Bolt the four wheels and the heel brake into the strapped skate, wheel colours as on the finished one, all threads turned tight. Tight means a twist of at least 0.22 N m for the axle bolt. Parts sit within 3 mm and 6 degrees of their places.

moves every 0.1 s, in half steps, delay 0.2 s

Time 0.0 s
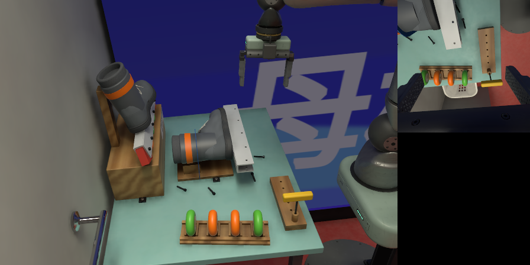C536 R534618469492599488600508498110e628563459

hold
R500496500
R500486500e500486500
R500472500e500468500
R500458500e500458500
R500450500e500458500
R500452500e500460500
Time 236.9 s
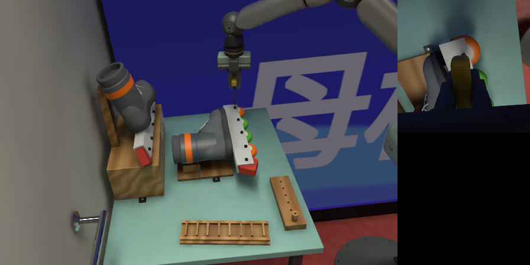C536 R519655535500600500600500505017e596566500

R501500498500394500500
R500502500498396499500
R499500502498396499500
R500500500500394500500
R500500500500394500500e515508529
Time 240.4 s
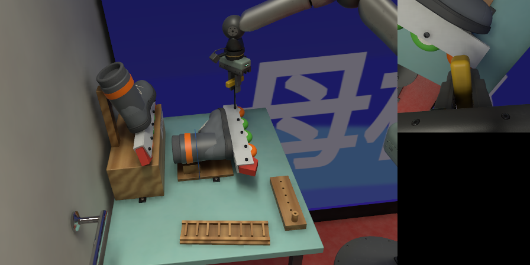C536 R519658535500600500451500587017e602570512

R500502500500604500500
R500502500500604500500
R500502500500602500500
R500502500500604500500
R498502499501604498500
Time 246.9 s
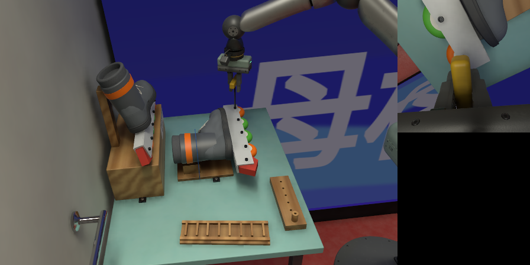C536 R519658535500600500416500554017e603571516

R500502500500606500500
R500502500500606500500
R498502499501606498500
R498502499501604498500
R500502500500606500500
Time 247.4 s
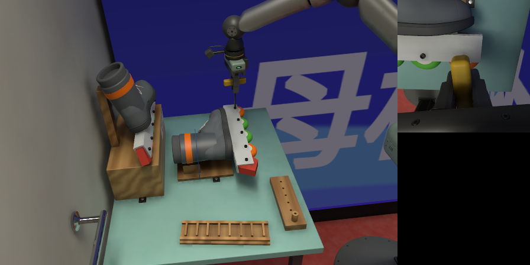C536 R519658535500600500502500600017e600568509

R500502500500606500500e493494481
R500502500500606500500
R498502499501606498500
R500502500501606498500
R500502500500606500500
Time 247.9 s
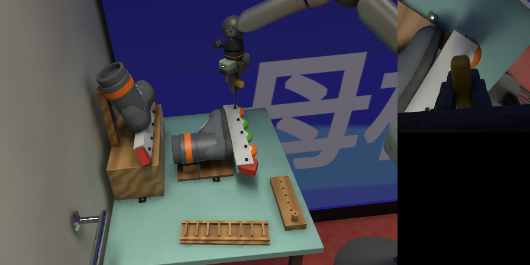C536 R519658535500600500586500551017e597567502

R502502501500606500500
R500502500501606498500
R500502500501604498500e489502480
R500502500501604498500
R502502501500606500500
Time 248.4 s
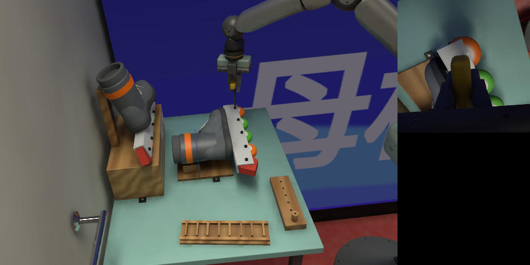C536 R519658535500600500589500454017e593567496

R500502500501606498500
R500502500501606498500
R500502500501598498500
R502502501500560500500
R502502501500520500500
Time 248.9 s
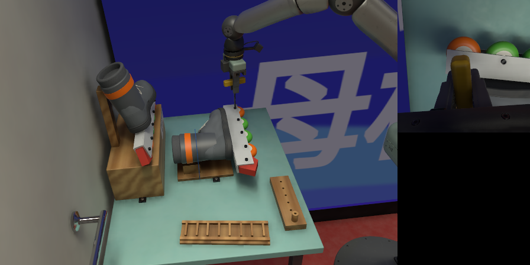C536 R519658535500600500509500400017e589567489

hold
R500502500501500498500
hold
hold
R502494501500492500500
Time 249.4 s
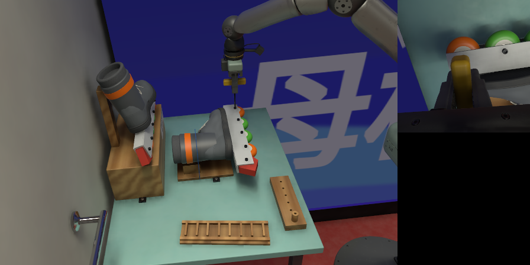C536 R519658535500600500500500400017e589567488

R502488501500478500500
R502488501500446500500
R498496499500414500500e513496525
R498500499500400500500
R500498500500400500500
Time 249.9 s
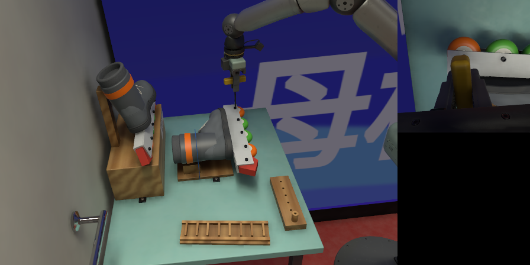C536 R519657535500600500539500408017e591566491

R500498497500398500500
R500500500500398500500
R500500500500398500500
R500500500498400499500
R500500500498400499500
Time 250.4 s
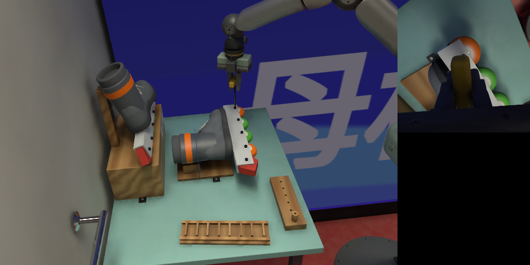C536 R519657535500600500598500481017e595566497

R500500500500398500500e515502529
R500500500500398500500
R500500500500398500500
R500500500500398500500
R501500498500398500500
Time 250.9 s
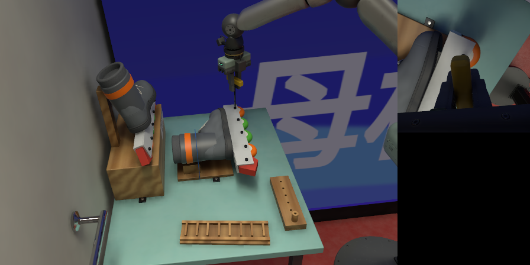C536 R519657535500600500571500571017e598567504

R500500500498398499500
R499500502498400499500
R500500500500400500500
R502500501499398502500e515508529
R502500501499398502500
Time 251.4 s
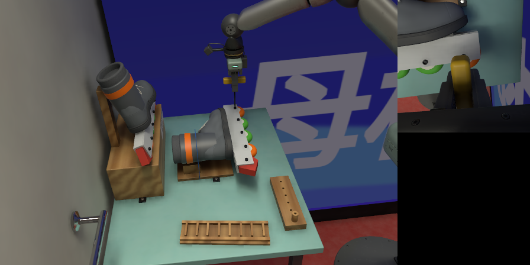C536 R519657535501600500481500598017e600568509

R499500502500398500500
R498500499500398500500
R500500500500398500500
R502500501500398500500
R500500497500398500500e511516528
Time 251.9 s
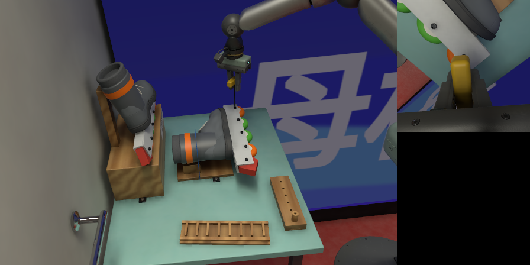C536 R519657535500600500408500539017e603571516

R500500500500398500500
R499500502500404500500
R498502499500426500500
R500504500500454500500
R502508501499478502500
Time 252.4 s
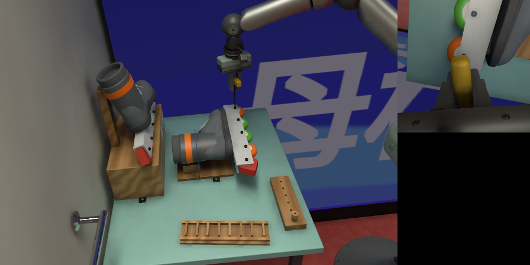C536 R519657535500600500412500453017e605575522

R500510500
R500508500500498500500
hold
hold
R500502500500546500500
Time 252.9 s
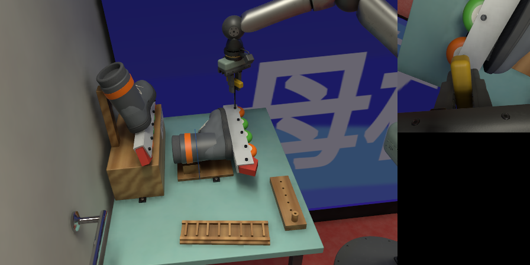C536 R519658535500600500418500443017e606576523

R500502500500592500500
R500502500501606498500
R500502500501606498500e491490479
R500502500500606500500
R500502500500606500500
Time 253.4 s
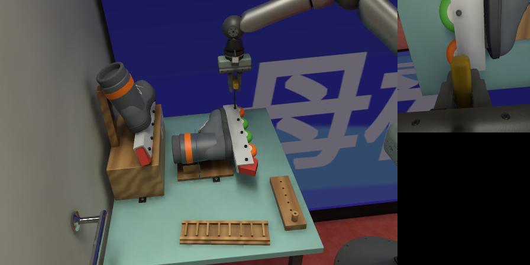C536 R519658535500600500401500515017e604573518

R498502499501606498500
R498502499501606498500
R500502500500606500500
R500502500500606500500
R500502500500606500500
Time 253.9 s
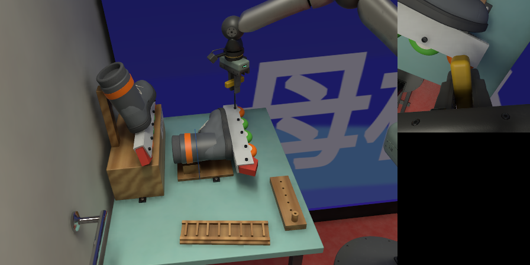C536 R519658535500600500461500592017e601570511

R501502498502606501500e493490481
R501502498502604501500
R500502500500606500500
R499502502498606499500
R499502502498606499500
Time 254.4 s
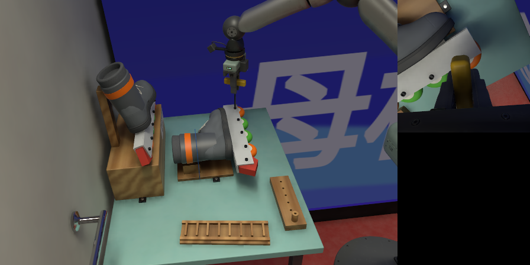C536 R519658535500600500558500581017e598567505

R500502500500606500500
R500502500501606498500
R500502500501606498500
R500502500501606498500e489500480
R500502500501606498500
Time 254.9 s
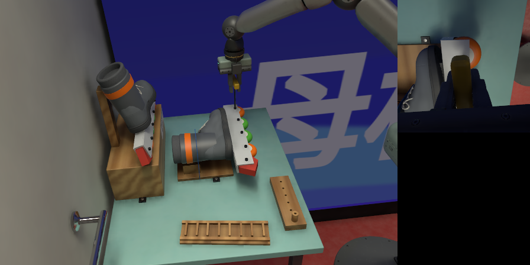C536 R519658535500600499600500493017e594567498

R502502501500606500500
R502502501500606500500
R500502500501606498500
R500502500501606498500
R500502500501598498500
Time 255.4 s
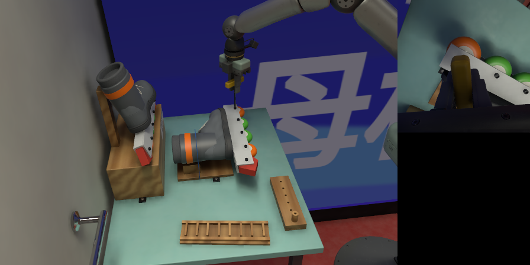C536 R519658535500600499546500411017e591567491

R500502500501560498500
hold
R502502501500502500500
hold
R500500500
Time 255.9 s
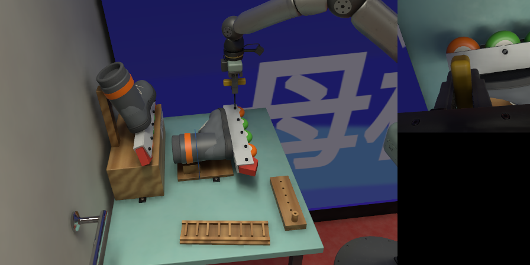C536 R519658535500600500501500400017e589567488

R500494500501492498500
R502488501500478500500
R500490500500444500500
R500496500500412500500e515494526
R498498499500398500500
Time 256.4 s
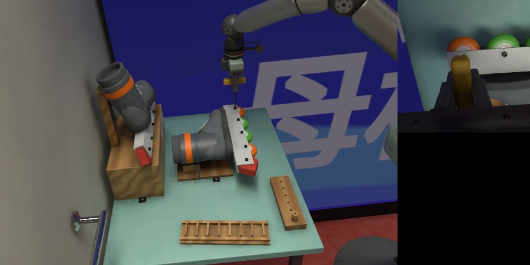C536 R519657535500600500522500403017e590567489

R500498500500396500500
R498500499498396499500
R500500500498396499500
R503500503499394502500
R502498501499394502500
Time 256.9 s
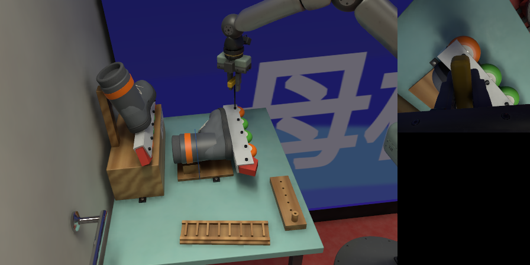C536 R519657535501600500594499465017e594566496

R500500500500396500500
R500502500500396500500e513504527
R500500500500394500500
R500500500500394500500
R500500497500396500500
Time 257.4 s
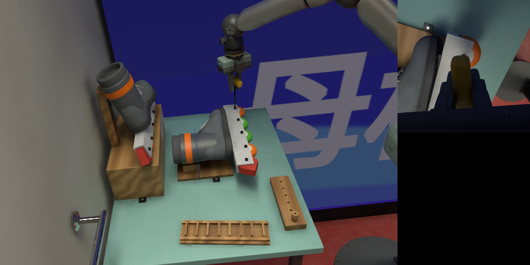C536 R519657535500600500579500562017e597567503

R501500498500396500500
R502500501500394500500
R500500500500394500500e512510529
R500500500500396500500
R499500502500396500500
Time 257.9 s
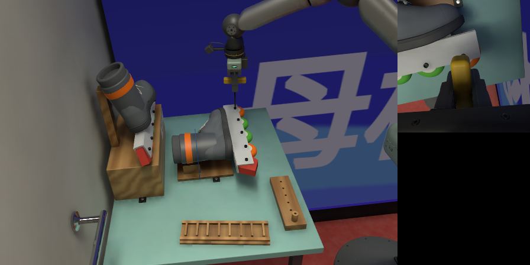C536 R519657535500600500489500599017e601568509

R500500500500394500500
R500500500500400500500
R500502500500426500500
R498504499500452500500
R500508500500476500500
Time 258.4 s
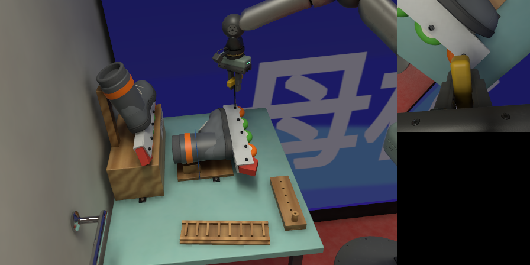C536 R519657535500600500415500553017e603571515

R502510501
R500508500
hold
hold
R500502500500546500500e498498496
R500502500500592500500
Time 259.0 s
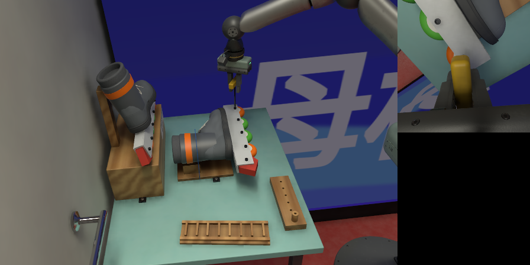C536 R519658535500600500410500543017e603572516

R500502500500608500500
R500502500500608500500
R500502500500608500500
R498502499501608498500
R498502499501608498500
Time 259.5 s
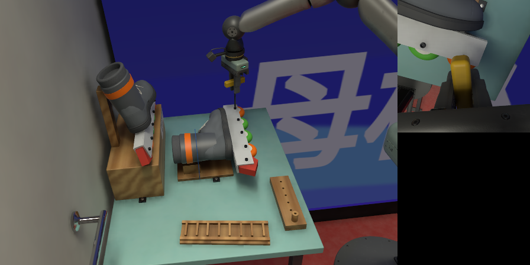C536 R519658535500600500475500597017e600569510

R500502500500608500500e490494481
R500502500500608500500
R500502500500608500500
R500502500501608498500
R500502500500604500500
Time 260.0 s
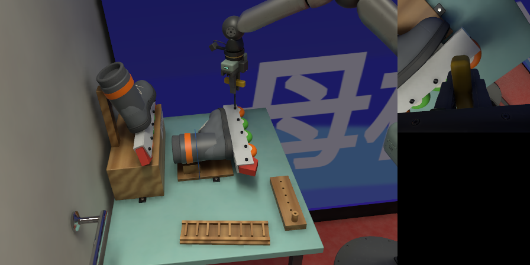C536 R519659535500600500571500571017e597567503

R500502500500578500500
R500502500501550498500
R500502500501538498500
R500502500500536500500
R500502500500536500500
